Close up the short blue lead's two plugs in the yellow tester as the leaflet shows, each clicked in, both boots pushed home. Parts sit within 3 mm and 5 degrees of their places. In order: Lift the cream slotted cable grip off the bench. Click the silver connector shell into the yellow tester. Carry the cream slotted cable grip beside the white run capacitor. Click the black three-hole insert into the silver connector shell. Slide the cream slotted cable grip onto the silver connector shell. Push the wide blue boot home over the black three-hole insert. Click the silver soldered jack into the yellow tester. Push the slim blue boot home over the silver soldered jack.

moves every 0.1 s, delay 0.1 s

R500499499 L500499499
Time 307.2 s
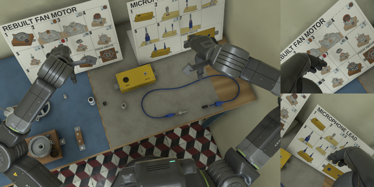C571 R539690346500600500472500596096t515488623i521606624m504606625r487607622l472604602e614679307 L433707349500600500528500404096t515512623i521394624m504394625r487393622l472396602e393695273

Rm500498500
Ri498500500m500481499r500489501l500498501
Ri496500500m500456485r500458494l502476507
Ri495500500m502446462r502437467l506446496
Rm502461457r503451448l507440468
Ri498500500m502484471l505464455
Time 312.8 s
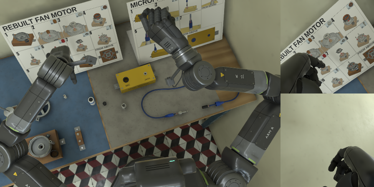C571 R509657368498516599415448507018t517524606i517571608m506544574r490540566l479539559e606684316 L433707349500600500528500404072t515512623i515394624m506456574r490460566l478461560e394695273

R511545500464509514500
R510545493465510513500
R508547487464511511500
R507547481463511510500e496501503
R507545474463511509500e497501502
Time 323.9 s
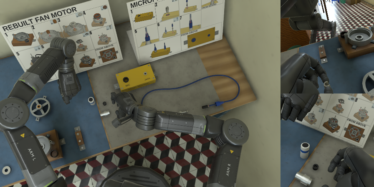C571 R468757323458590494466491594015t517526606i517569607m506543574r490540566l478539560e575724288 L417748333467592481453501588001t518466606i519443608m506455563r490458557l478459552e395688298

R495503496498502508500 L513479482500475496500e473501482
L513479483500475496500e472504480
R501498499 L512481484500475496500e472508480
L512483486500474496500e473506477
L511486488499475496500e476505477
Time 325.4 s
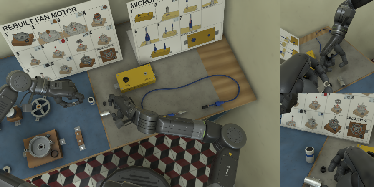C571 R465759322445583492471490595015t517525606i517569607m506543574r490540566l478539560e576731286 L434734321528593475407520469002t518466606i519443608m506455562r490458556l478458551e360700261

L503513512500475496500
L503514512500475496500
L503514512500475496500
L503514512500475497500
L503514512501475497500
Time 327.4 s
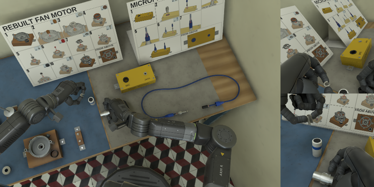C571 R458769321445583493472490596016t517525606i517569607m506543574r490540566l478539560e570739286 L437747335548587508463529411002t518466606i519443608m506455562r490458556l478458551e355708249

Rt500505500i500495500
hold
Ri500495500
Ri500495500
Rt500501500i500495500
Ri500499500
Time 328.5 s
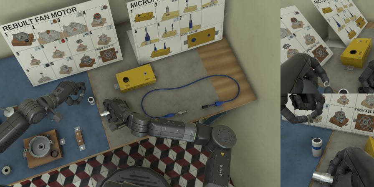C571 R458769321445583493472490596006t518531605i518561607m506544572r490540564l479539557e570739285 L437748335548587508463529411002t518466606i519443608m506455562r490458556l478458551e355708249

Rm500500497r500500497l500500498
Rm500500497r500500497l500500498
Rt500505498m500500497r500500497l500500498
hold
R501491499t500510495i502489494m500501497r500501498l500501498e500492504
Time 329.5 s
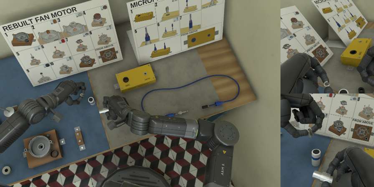C571 R459758322448585495471488595005t518532606i518560608m506545564r490541557l478541552e570730289 L437747335548587509463529411002t518466606i519443608m506455562r490458556l478458551e355708249

R508489514513493483500m500501499r500501499
R508492514514493482500
R509493515514492482500
R509493515514492482500
R509494515513493483500
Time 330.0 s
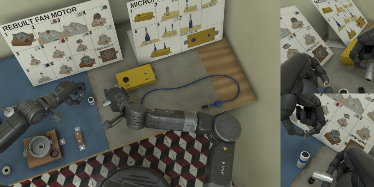C571 R463754329472596508456480588006t518532606i518560608m506545563r490542556l478542551e567716292 L437748335548587508463529411002t518466606i519443608m506455562r490458556l478458551e355709249

R509494515513493483500
R510494515514492482500e490477502
R509495515514492482500e491478501
R509495515514493482500e490482501
R510495515514493482500e491484500
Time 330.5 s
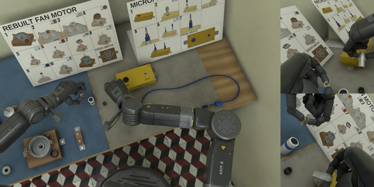C571 R470751340504594533435477573006t518532606i518560608m506545563r490542556l478542551e562704293 L437747335548587508463529411002t518466606i519443608m506455562r490458556l478458551e355709249

R510495514514492483500e492485500
R510495514514492483500
R510497515514492482500
R510496515514493482500
R510497514513493483500
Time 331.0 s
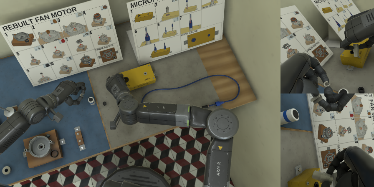C571 R475749349526578557419485557006t518532606i518560608m506545563r490542556l478542551e559697293 L437748335548587508463529411002t518466606i519443608m506455562r490458556l478458551e355709249

R510496515513492483500
R509500512511494485500
R506505507508496491500
R503506503504498496500
hold
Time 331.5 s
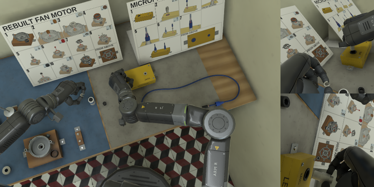C571 R480748357537555575411498545006t518532606i518560608m506545563r490542556l478542551e557695293 L437747335548587508463529411002t518466606i519443608m506455562r490458556l478458551e355709249

hold
Lt500492496i502510493r500499500
hold
R501501499501500499500
R501503498502500497500
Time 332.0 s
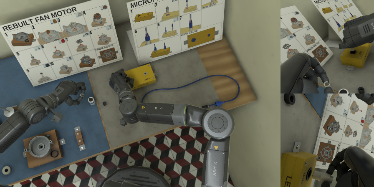C571 R480749357537554576411498545006t518532606i518560608m506545563r490542556l478542551e557695293 L437747335548587508463529411002t518466606i519443608m506455562r490457556l478458551e355709249

R501505498502500496500e492500501
R501507498e493501501
R501507499
R501509499
R501509499
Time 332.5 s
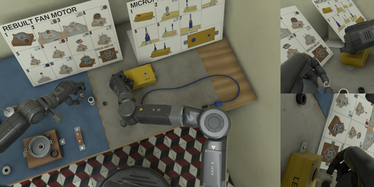C571 R480752357539551577411501545006t518532606i518560608m506545563r490542556l478542551e555696293 L437747335548587508463529411002t518466606i519443608m506455562r490457556l478458551e355709249

R501509499
R501509499
R501513498
R501514498t502520489i505478485r500501500
Rt504521488i505478486
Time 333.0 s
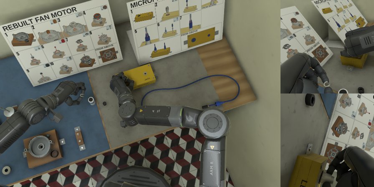C571 R481756357539550577411500545005t516533606i518561608m506545563r490542556l478542551e554699294 L437747334548587509463529412002t518466606i519443608m506455562r490457556l478458551e355708249

hold
R501511499
hold
R501506499
R501498499
R501495499
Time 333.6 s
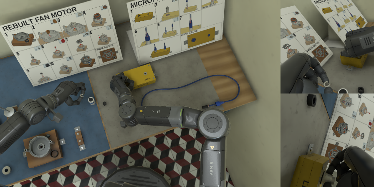C571 R481756357539550577411500545005t515533606i518561609m506545563r490543556l478542551e554700294 L437747334548587509463529411002t518466606i519443608m506455562r490457556l478458551e355708249

R501495499
R501495499
hold
hold
R501499499
R501501499t502516491i503483489e497499500
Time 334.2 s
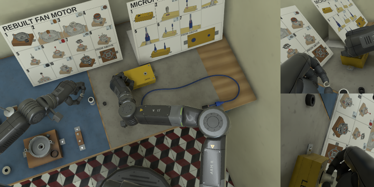C571 R481756357539551577411501545005t517532607i518560609m506545563r490543556l478542551e555699294 L437747335548587508463529411002t518466606i519443608m506455562r490457556l478458551e355709249

Rt501506497i501494497
R501502498t499499500i499500500
Rt499498500i499501500
Ri499502500
Rt500497500i499502499
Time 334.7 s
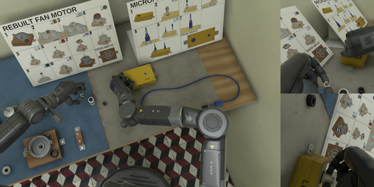C571 R481756357539550577411501545007t516531607i518562609m506545563r490543556l478542551e554698294 L437747335548587509463529411002t518466606i519443608m506455562r490457556l478458551e355708249

Rt500494501i499506499m500499502r500499501l500499501
Rt500492501i499510498m500499505r500498504l500500503
Rt500495500i499506499m500500506l501498505
Rm500500506r500498504l500499503
Rm500500505r500499505l501498503
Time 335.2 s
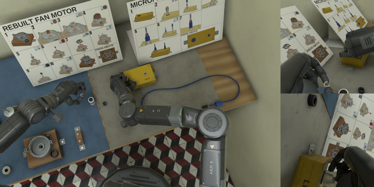C571 R481756357539551577411501545020t516523607i517571608m506545567r490541560l478541554e554699294 L437747335548587508463529411002t518466606i519443608m506455562r490457556l478458551e355708249

Rm500499505l501499503
Rr500501503
Rr500500502l500500502
hold
Rr500500501
hold
R500498498m499500501
R495492489
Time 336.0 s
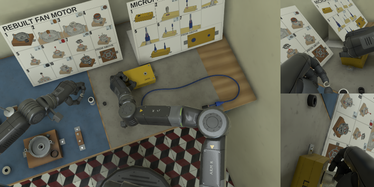C571 R481756357539551577411501545019t516523607i517571608m506544574r490540566l479539559e554699294 L437747335548587508463529411002t518466606i519443608m506455562r490457556l478458551e355708249

R491485478t501503500i500497500m500500501
R495484475499501502500t501505500i501495500
R506487478497503504500i501495500
R526493484493507508500i501495500e525493495
R543498489490510512500t500502500i500497500e539499492
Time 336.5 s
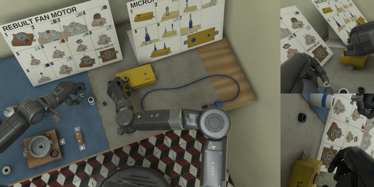C571 R479751348539553575412499547013t517527607i518567608m506543575r490540566l479539559e555695293 L437747335548587508463529411002t518466606i519443608m506455562r490457556l478458551e355708249

R552500492490511514500m500500499e548503488
R552502492490511513500e550503484
R551501492489511513500t501502498i501495498m500500499r500500499l500500499e547505481
R551501492489512514500t500501500i500499500r499500500l501500500e548505477
R552502492489512514500t500503499i500498499r500500499e546505473
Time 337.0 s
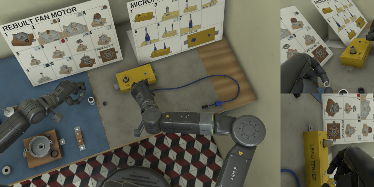C571 R504752342536575556424490564009t517529606i518563607m506543574r490540566l478539559e581696286 L437747335548587509463529412002t518466606i519443608m506455562r490457556l478458551e355708249

R552501493489511513500t500500501i500502501m500500501r500500501l500500501e543505470
R553501492489511514500e542506466
R553503492489511514500i500502501e540506463
R552501493489511514500e535504462
R553502492489512513500e532505461
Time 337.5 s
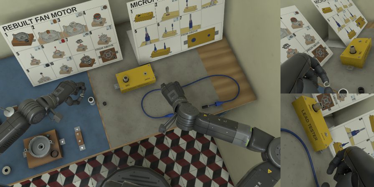C571 R532754338524592532442487580008t518530607i518563608m506543574r490540566l478539560e605699268 L437747335548587508463529411002t518466606i519443608m506455562r490457556l478458551e355708249

R553502492489512513500e528505461
R553502492490511514500e524506461
R553502492490511514500e519505464
R554504492489511514500
R553503492489511513500
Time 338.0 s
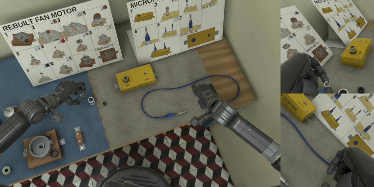C571 R559756333503599510463492593008t518530607i518564608m506543575r490540566l478539560e619702247 L437748335548587508463529411002t518466606i519443608m506455562r490457556l478458551e355709249

R549503492490511512500
R529501495494507508500
R510500498
R500499499
hold
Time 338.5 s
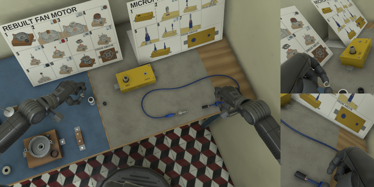C571 R578758330486599497478499598008t518530607i518564608m506543575r490540566l478539560e623705237 L437747335548587508463529411002t518466606i519443608m506455562r490457556l478458551e355708249

hold
hold
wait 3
R498509499500499500500
R496518498
R497520498
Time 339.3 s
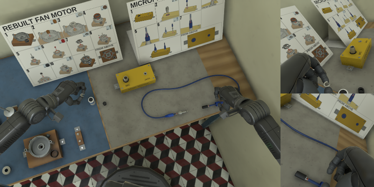C571 R577759330487599497477500597008t518530607i518564608m506543575r490540566l478539560e623705237 L437747335548587508463529411002t518466606i519443608m506455562r490457556l478458551e355708249

R497515498
R498513498
R498511498
R499507499
hold
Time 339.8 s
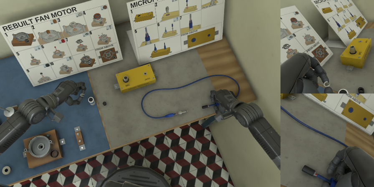C571 R576768329487599497477500597008t518530607i518564608m506543575r490540566l478539560e623708238 L437747335548587508463529411002t518466606i519443608m506455562r490457556l478458551e355708249

hold
Rt500503500i500497500
Rt500505500i500495500
Ri500495500
Ri501495500
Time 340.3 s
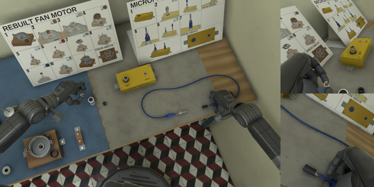C571 R576769329487599497477500597004t518533607i518561608m506543574r490540566l478539560e623708238 L437747335548587508463529411002t518466606i519443608m506455562r490457556l478458551e355708249

Ri501495500
Rt500501500i501495500
Rt500502500i500495500
Rt500503499i500496499
Rt500502497i500496497r500500499
